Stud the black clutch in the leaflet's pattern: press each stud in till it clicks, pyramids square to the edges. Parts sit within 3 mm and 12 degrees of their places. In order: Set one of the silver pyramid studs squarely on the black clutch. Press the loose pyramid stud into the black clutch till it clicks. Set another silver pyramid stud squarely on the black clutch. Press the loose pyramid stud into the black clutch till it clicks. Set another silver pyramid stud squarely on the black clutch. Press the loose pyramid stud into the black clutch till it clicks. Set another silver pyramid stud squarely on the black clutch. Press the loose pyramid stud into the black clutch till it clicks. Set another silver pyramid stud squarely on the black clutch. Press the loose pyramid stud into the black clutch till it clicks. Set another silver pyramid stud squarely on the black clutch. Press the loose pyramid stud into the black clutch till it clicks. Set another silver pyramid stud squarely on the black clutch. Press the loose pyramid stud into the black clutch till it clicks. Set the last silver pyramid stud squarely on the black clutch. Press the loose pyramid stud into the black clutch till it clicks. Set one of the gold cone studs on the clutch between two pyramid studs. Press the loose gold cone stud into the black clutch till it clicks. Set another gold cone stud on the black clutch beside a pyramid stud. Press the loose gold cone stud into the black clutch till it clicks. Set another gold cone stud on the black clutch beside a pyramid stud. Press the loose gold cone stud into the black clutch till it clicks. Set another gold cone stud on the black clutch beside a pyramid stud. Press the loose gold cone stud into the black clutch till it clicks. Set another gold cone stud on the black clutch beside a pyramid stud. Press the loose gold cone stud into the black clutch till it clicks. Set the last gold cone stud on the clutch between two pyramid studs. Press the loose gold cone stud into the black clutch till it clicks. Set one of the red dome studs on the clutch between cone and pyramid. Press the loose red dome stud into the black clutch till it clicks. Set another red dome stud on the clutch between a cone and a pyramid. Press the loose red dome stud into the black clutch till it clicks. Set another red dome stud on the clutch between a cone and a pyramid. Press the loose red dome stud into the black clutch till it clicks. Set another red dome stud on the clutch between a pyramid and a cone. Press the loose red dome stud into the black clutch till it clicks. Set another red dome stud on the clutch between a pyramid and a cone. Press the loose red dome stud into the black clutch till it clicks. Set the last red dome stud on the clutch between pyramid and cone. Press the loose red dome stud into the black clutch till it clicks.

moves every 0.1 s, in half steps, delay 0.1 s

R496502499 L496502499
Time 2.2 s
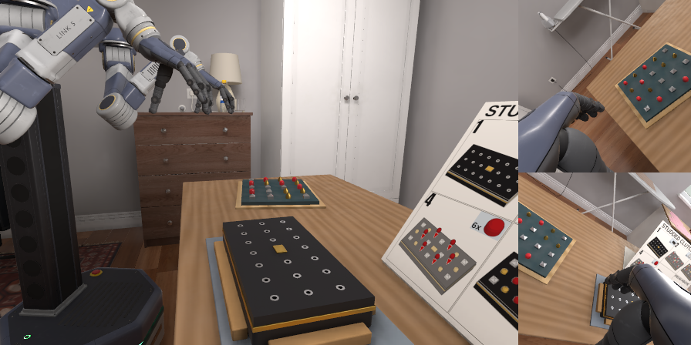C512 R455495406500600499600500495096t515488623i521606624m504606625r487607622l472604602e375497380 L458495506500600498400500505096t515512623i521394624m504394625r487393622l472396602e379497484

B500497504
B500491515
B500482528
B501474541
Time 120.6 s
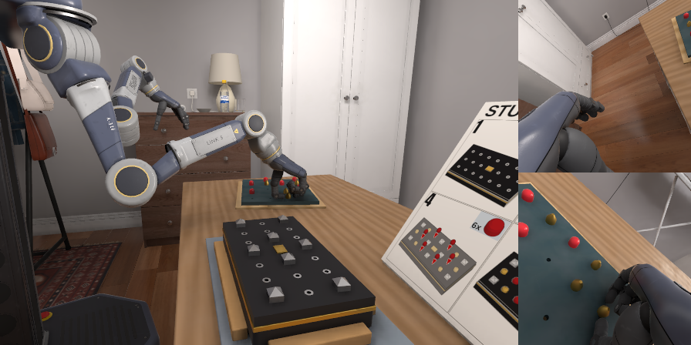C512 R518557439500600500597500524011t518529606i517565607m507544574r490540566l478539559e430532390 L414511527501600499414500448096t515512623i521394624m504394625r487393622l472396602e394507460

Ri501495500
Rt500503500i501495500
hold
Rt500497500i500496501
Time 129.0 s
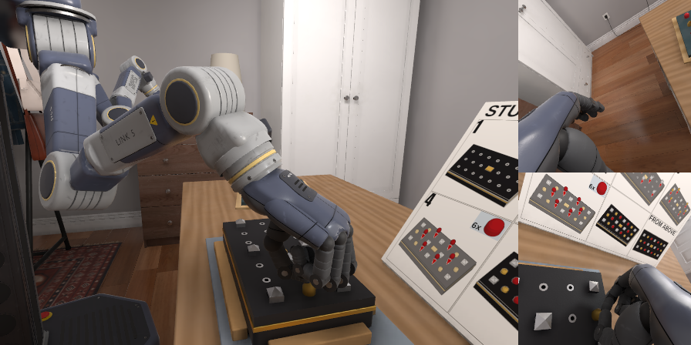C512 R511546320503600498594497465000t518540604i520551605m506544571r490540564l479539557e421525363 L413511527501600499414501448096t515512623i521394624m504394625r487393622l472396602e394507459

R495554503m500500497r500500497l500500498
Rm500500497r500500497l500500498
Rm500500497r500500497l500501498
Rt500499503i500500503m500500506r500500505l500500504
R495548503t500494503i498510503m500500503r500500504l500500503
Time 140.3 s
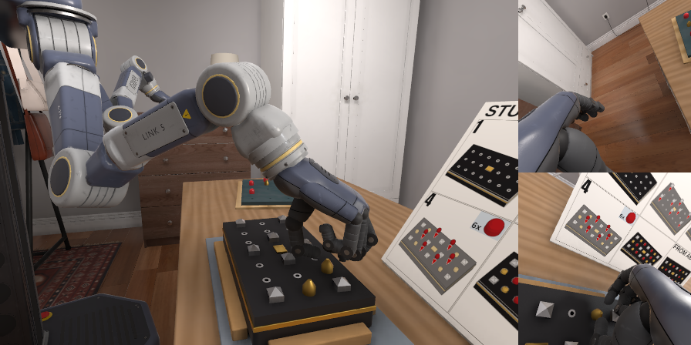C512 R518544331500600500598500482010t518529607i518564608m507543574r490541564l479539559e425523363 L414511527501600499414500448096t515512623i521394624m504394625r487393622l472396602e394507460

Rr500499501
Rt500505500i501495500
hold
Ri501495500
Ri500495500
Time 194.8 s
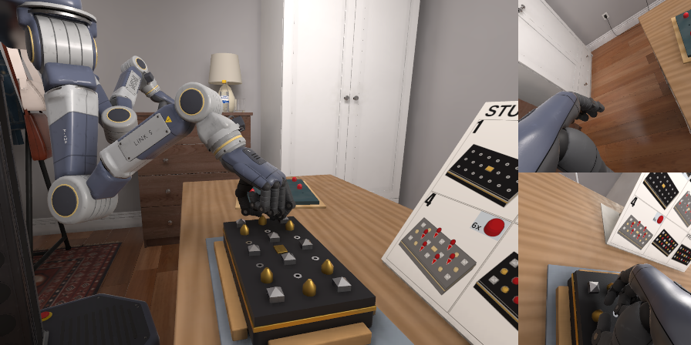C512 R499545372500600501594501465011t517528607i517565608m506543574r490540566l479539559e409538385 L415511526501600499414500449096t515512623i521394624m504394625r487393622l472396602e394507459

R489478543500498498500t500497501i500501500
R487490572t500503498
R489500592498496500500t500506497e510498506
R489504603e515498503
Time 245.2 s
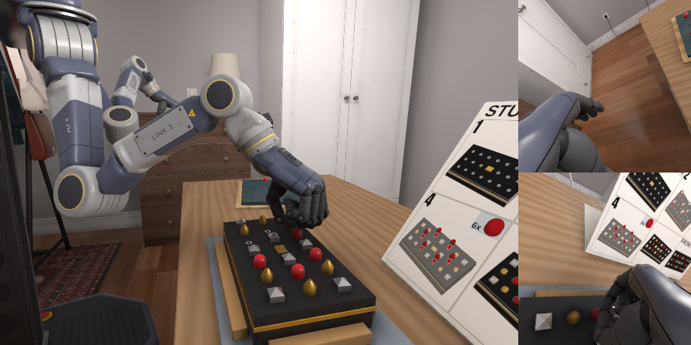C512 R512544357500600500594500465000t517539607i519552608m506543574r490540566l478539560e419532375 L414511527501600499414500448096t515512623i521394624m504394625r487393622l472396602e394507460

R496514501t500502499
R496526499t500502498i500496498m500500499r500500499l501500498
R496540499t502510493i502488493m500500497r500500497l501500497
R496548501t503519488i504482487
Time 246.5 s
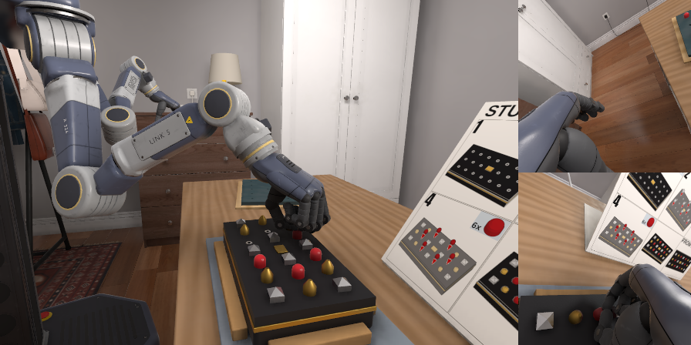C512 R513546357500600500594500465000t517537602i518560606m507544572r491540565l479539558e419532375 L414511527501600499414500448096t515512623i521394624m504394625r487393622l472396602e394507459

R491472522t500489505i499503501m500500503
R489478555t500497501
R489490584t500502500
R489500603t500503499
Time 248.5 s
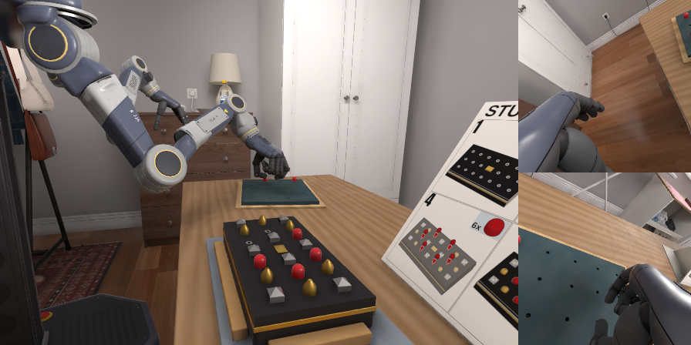C512 R505547461500600499594500466012t517527607i517566608m507543575r491540566l479539560e442525410 L414511527501600499414500448096t515512623i521394624m504394625r487393622l472396602e394507460

R489512603
R490512588502498500500e520466557
R491512572e516470546
R492512549
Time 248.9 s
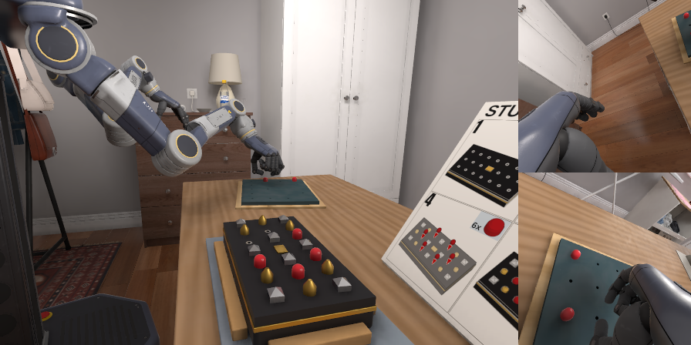C512 R504550482500600500594500466012t517527607i517566608m507543575r491540566l479539560e445518424 L414511527501600499414500448096t515512623i521394624m504394625r487393622l472396602e394507459

R494508530
R495504515
hold
hold
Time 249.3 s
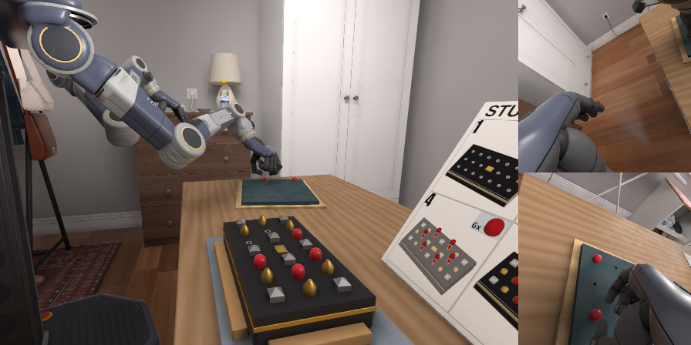C512 R503551488500600500594500466012t517527607i517566608m507543575r491540566l479539560e445517427 L414511527501600499414500448096t515512623i521394624m504394625r487393622l472396602e394507459

R498500498
hold
hold
hold
R498500498
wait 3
R496516501
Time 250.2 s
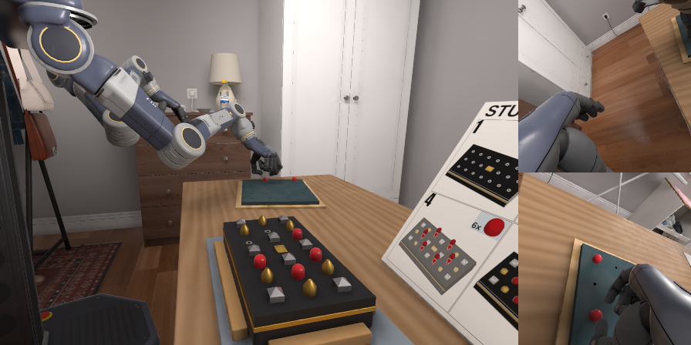C512 R503551488500600500594500466012t517527607i517566608m507543575r491540566l479539560e445517426 L414511527501600499414500448096t515512623i521394624m504394625r487393622l472396602e394507459

R496528501
R496528501
R496518501
R496510501
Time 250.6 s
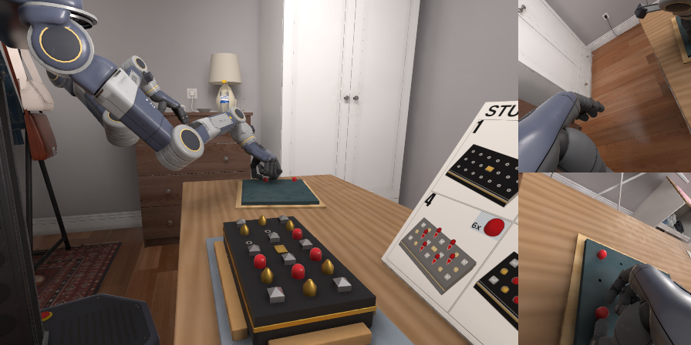C512 R503557488500600500594500466012t517527607i517566608m507543575r491540566l479539560e444518426 L414511527501600499414500448096t515512623i521394624m504394625r487393622l472396602e394507459

hold
hold
Rt500503500i500496500
Rt500504500
Ri500495500
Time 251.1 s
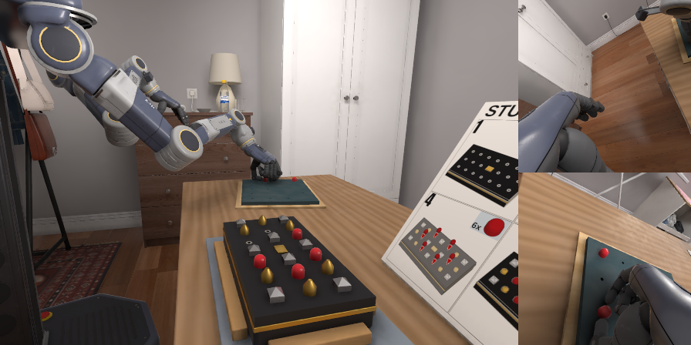C512 R503557488500600500594500466010t517529606i518565607m507543575r491540566l479539560e444518426 L414511527501600499414500448096t515512623i521394624m504394625r487393622l472396602e394507459

Rt500503500
Ri500495500
Rt500502500
Rt500497500i500495500
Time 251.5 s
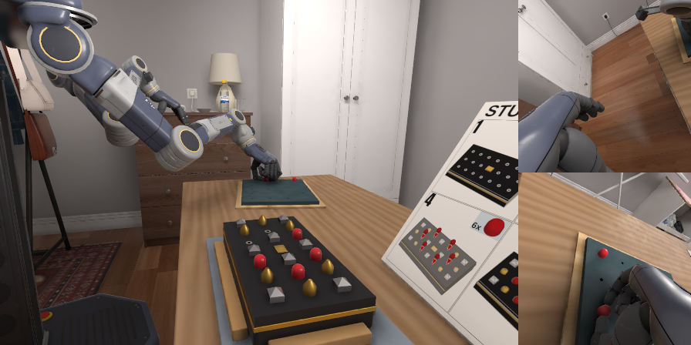C512 R504557488500600500594500466006t517532607i518562608m507543575r491540566l479539560e444518426 L414511527501600499414500448096t515512623i521394624m504394625r487393622l472396602e394507459

R494504501i501495500
Ri501494500
hold
Ri500494500
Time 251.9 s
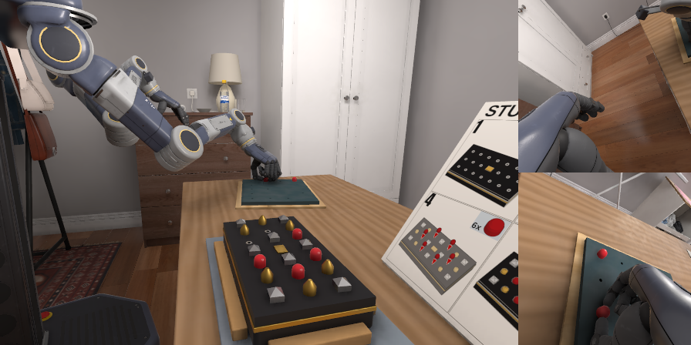C512 R504557488501600500594500466008t517529607i518560609m507543575r491540566l479539560e444518426 L414511527501600499414500448096t515512623i521394624m504394625r487393622l472396602e394507460

Ri501494499
Ri501494499
Ri501493499
Rt500501499i500499499
Rt501504498i501497498m500500498r500501499l500500499
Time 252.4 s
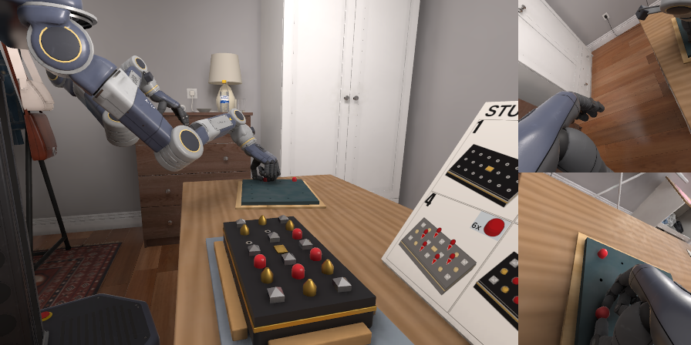C512 R504557488501600500594500466006t517529607i519556609m507543575r491540566l479539560e444518426 L414511527501600499414500448096t515512623i521394624m504394625r487393622l472396602e394507460

R492504502t501505498m500500497r500500497l501500497
R492492502i501496498
R494480499t500502499m500500497r500500497
R496462491m500500497r500500497l501500497
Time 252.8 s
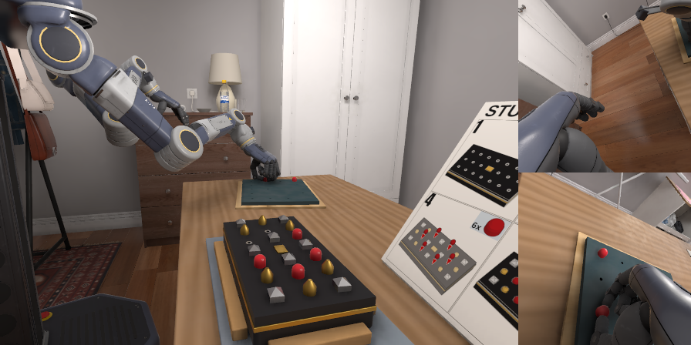C512 R503556488500600500594500466004t518532606i519558609m507543572r491540563l479539557e444518426 L414511527501600499414500448096t515512623i521394624m504394625r487393622l472396602e394507460

R496452472m500500497
R493464438t499500500i500496498m500500497r499500497
R490484408m500500497r499501498l500501499
R489492394i501495498e485532421
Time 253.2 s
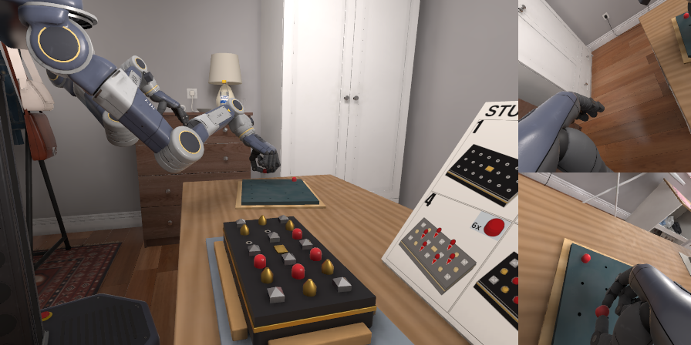C512 R502548478500600500594500466004t518531606i518557608m507544568r490540560l480539555e443522417 L414511527501600499414500448096t515512623i521394624m504394625r487393622l472396602e394507460

R489492392t500501499r500502499
R489492390l500501499
R489492392t500502498i500495497m500501499r500501499
R489490392498502500500r500501499l500501499
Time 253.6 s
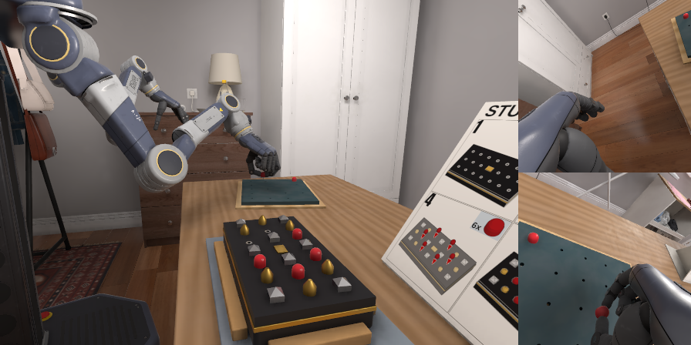C512 R501546454500600501594500467004t517531607i519557609m507544566r490541559l479540554e435530401 L414511527501600499414500448096t515512623i521394624m504394625r487393622l472396602e394507460

R489490390m500501498r500501499
R489492390r500501499l500500499e455518452
R489492392
R489492392
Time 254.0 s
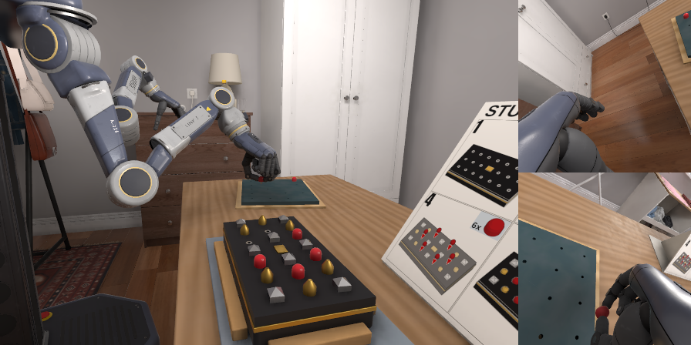C512 R499543429500600500594500466005t517531606i518556608m507545564r490542558l478541553e423535392 L414511527501600499414500448096t515512623i521394624m504394625r487393622l472396602e394507460

R489490392
R489490392
R491492390
R489492390
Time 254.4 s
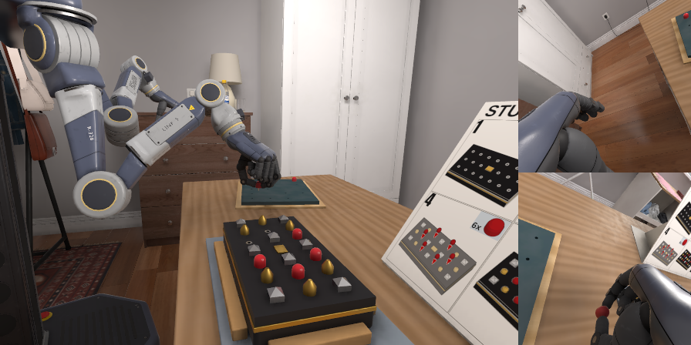C512 R497541405500600500594500466005t517531606i518556608m507545564r490542558l478541552e412538389 L414511527501600499414500448096t515512623i521394624m504394625r487393622l472396602e394507460

R489492392e489498476
R489494392e496496472
R489494390e502494473
R489496392e506492472
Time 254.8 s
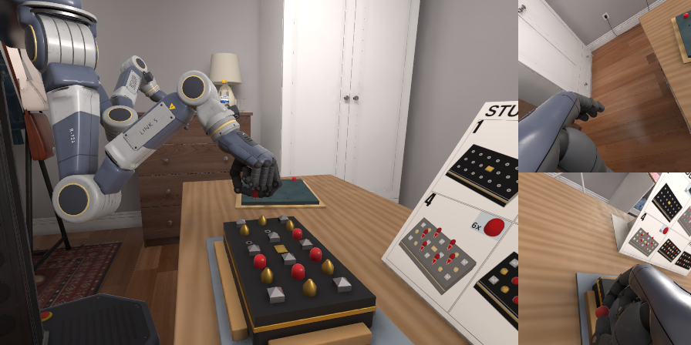C512 R495540380500600500594500466005t517531606i518556608m507545564r490542558l478541552e409538385 L414511527501600499414500448096t515512623i521394624m504394625r487393622l472396602e394507460

R490500396e508490470
R490506408e508490472
R490510426e507492476
R493510448
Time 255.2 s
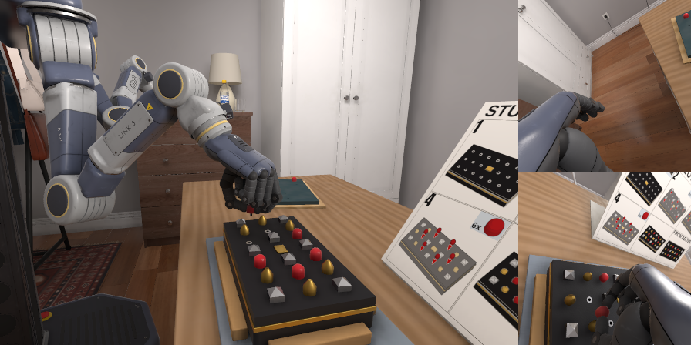C512 R493540358500600500594500466005t517531606i518556608m507545564r490542558l478541552e408537381 L414511527501600499414500448096t515512623i521394624m504394625r487393622l472396602e394507460

R495508468t500501499i501496497
R495506487i501496498m500500501
Rt500500499i501497498m500499502r500499501l500500501
Rr500499502
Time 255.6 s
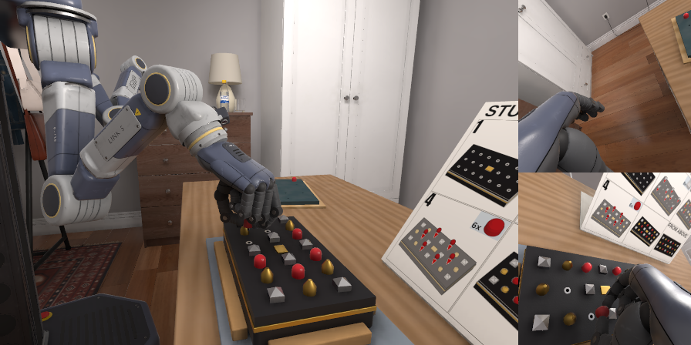C512 R493542352500600500594500466005t517531606i519557608m507545565r490542558l478541552e408537380 L414511527501600499414500448096t515512623i521394624m504394625r487393622l472396602e394507460

Rm500499502l501499502
hold
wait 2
R497500503
hold
